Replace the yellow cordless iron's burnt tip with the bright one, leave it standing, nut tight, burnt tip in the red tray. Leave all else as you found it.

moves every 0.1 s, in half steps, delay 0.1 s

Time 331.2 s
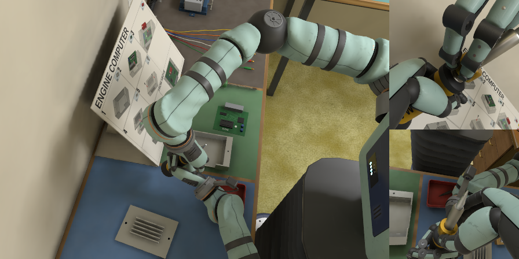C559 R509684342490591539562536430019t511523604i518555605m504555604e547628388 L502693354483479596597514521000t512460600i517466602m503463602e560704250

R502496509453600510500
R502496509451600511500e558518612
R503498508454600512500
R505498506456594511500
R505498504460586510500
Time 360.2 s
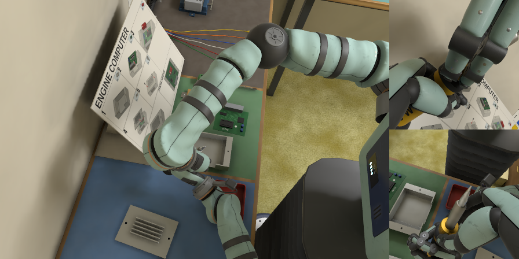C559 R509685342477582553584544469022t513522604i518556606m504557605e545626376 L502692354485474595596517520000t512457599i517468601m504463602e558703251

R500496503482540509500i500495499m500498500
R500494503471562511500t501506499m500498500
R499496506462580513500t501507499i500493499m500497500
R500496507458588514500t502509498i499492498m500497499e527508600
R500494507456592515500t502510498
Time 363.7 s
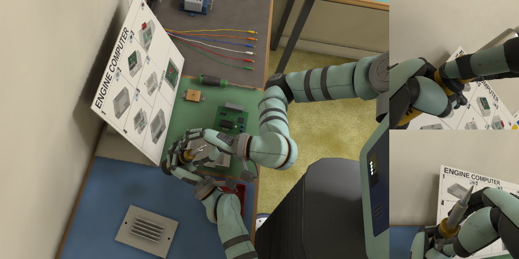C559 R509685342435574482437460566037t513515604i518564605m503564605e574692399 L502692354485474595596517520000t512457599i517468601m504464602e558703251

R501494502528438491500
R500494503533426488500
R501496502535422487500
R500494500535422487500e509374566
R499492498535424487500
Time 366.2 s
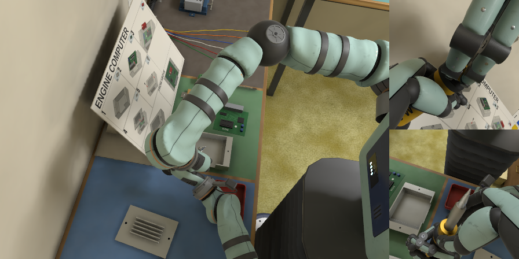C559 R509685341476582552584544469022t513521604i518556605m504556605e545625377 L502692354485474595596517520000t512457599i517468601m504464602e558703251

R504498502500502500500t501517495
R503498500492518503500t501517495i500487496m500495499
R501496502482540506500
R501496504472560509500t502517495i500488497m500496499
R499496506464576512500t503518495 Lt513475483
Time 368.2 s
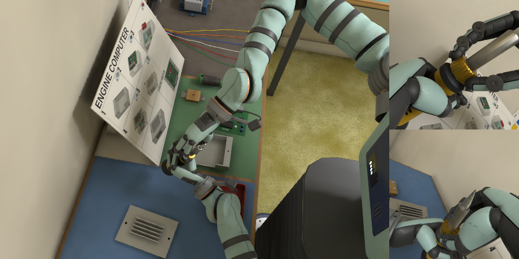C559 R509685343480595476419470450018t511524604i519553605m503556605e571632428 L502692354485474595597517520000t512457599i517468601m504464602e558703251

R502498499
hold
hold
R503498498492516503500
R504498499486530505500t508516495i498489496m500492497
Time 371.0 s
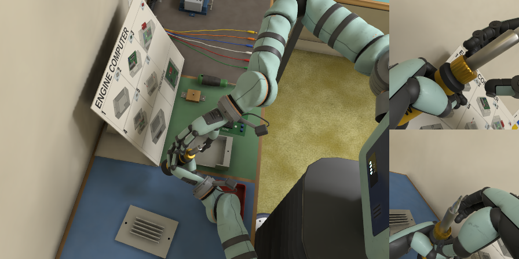C559 R511680345471592472411464471040t513513604i518566606m503566606e574640431 L502692354485474595596517520000t512457599i517468601m504464602e558703251

R516442518499500498500
R512454513
R508474507499500498500
hold
R503496498
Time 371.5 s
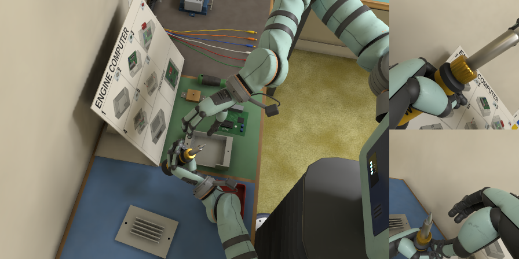C559 R514669349473592471411464472040t513513604i518566606m503566606e580630434 L502692354485474595596517520000t512457599i517468601m504464602e558703251

hold
R502496503501498502500
R503498525504492499500
R507500547509486498500 L499494496499500498500
R510502560510482497500 L485484484498490491500
R508502564510482497500 L466474468498478484500
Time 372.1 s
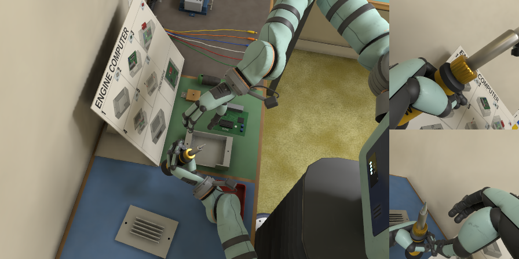C559 R514669354475593472413466466040t513513604i518566606m503566606e585628437 L502692354485475595597517520000t512457599i517468601m504464602e558703251

R507500560509484498500 L444472454501468477500
R506498552509484498500 L426478450499460471500
R506500548510484500500e529478506 L410498459498458467500e481486534
R505500546510486500500 L400518472498458464500e455466543
R505500546509486498500 L398534483498458467500e450460557
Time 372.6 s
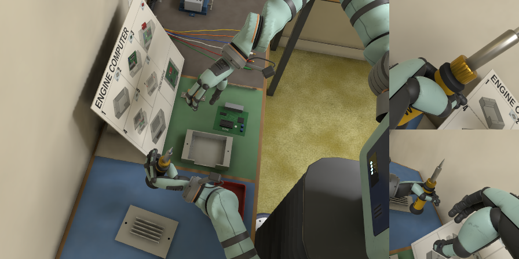C559 R516670371480595477419471449040t513513604i518566606m503566606e597621441 L483688343452483586588495548000t512457599i517468601m504464602e559704254

R507500542509486498500 L407542492497462472500e462462570
R506498525 L430546500497472480500
L454548505498484487500
L470550507500492493500
L482548509
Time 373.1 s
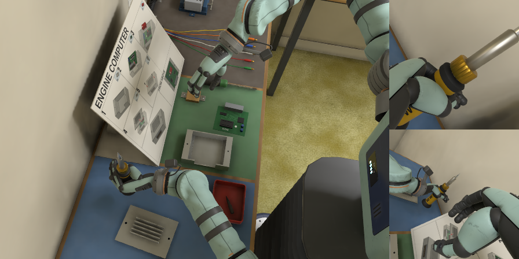C559 R517671380483596480423474441040t513513604i518566606m503566606e602620442 L460702342428498569568479570000t512457599i517468600m504464602e551695270

L490536507
L497522502
L500514500
L503512498
hold
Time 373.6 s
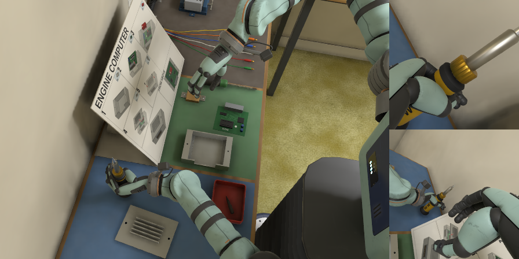C559 R517671380483597480423474441040t513513604i518566606m503566606e602620442 L457711344427498568567478571000t512457599i517468600m504464602e550692277

hold
hold
L502498499t510481489i498516489m501507496
Lt504493497i499506497m500502499
Lt500501500i500499500m500499500
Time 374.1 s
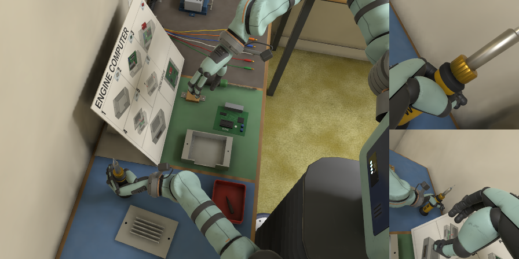C559 R517671380483597480423474441040t513513604i518566606m503566606e602620442 L457712344427498568567478571000t512457599i517468601m504464602e550692277

Li500499500
Lt501503500i500498500m500499499
Lt501504501i500497500m500498499
Lt500510502i502490502m500493500
Lt500523505i503477505m500486502
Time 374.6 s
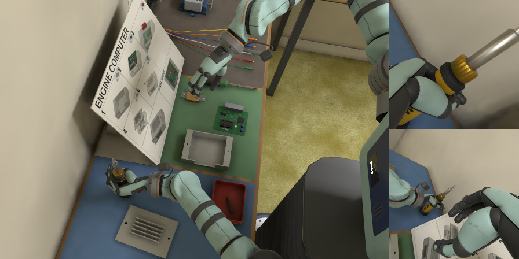C559 R517671380483597480423474441040t513513604i518566606m503566606e602620442 L457713344427499568567478571000t511457598i517467599m503461602e550692277

Lt500537505i503464506m499479503
Lt501546505i505465508m499474504
Lt501545504i503470507m500479503
Lt501519500i500490502m501487501
Lt500498501i498497500
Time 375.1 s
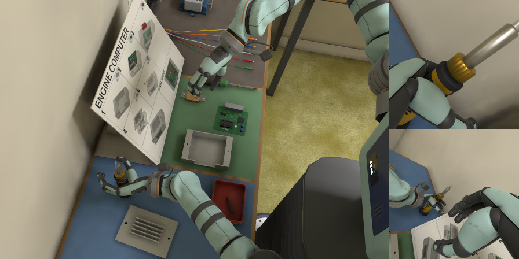C559 R517671380483597480423474441040t513513604i518566606m503566606e602620442 L457713344427498568567478571054t512500602i521432606m503434605e550692277

Lt500491502
hold
Lt500495500i499499499
hold
L504496495t501499500i499500499
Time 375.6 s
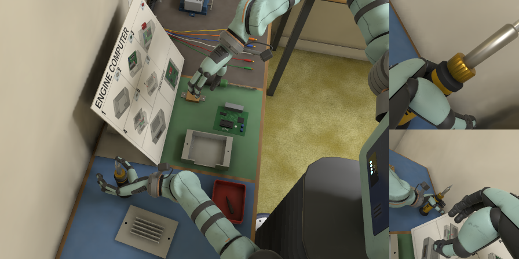C559 R517671380483597480423474441040t513513604i518566606m503566606e602620442 L457713344427498568567478571050t512492604i519430606m503430606e550692277

L517492483
L533488468
L545484457
L552482452e527538433
L554474448e527532433
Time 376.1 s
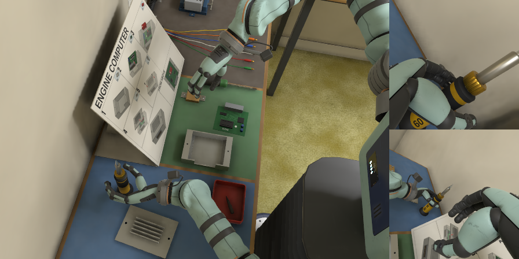C559 R517671380483596480423474441040t513513604i518566606m503566606e602620442 L464711337427499568567478571050t513492604i518430605m503430606e555699268

L555466450e530528436
L555454450
L555444450
L547444455
L535452467
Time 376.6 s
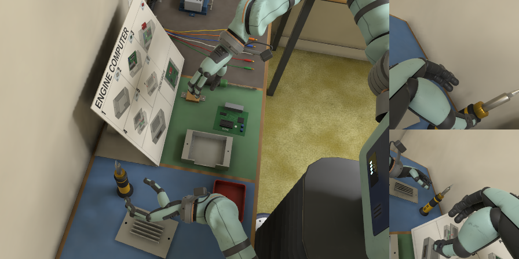C559 R517671380483596480423474441040t513513604i518566606m503566606e602621442 L479700323427499568567477571050t513492604i518430605m503430606e563706250

L519470481
hold
hold
hold
R530496490500484500500
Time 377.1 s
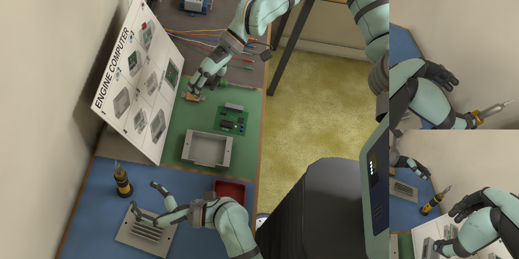C559 R517671380483597480423474441040t513513604i518566606m503566606e602621442 L482695320427499568567478571050t513492604i518430605m503430606e565707245

R559496482500470500500 L503496498
R567494480500466500500
R563496481500468500500
R538498487500480500500
hold
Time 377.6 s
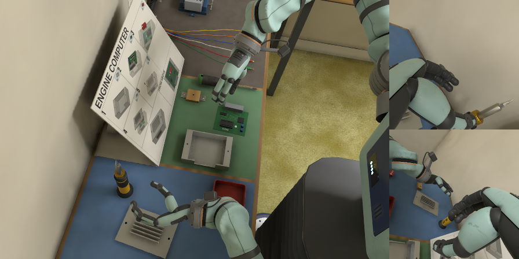C559 R531671376488596477440474424040t513513604i518566606m503566606e608621444 L483695320427499568567478571050t513492604i518430605m503430606e565707245

R502496496499498498500
hold
hold
hold
hold
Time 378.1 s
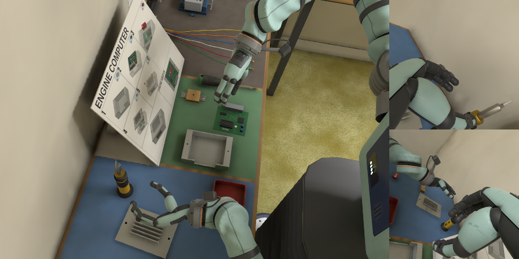C559 R531671376489596476441474423040t513513604i518566606m503566606e609621444 L483695320427499568567478571050t513492604i518430605m503430606e565707245

hold
R502498499
hold
hold
hold
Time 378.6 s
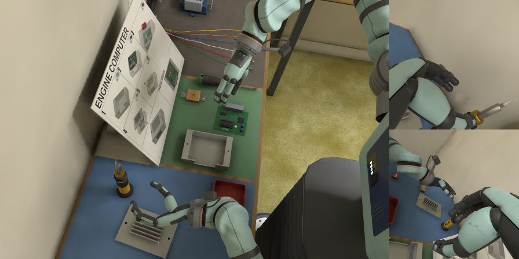C559 R531671376489596476441474423040t513513604i518566606m503566606e609621444 L483695320427499568567478571050t513492604i518430605m503430606e565707245

done
